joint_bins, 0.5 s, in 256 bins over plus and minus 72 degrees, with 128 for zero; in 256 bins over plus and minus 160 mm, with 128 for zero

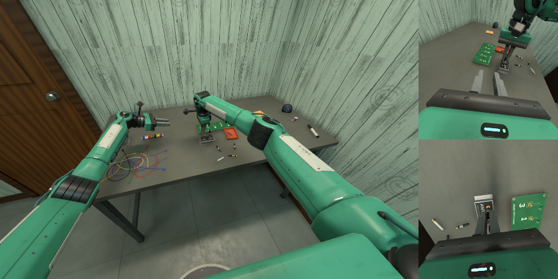R joints 80 8 -76 38 -105 89 -68, 804 -123 72, 0 1 -100, 99 11 0, 7. L joints 63 14 -37 43 -76 68 -75, 841 79 139, 22 -91 -34, -97 -23 -1, 24. Torso joints 592. Camera 141 -17 591, 74 -16 -66, -21 -98 0

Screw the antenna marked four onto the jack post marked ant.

127 128 131 127 125 129 233 11 128 128 128 128 128 128 128 55 128
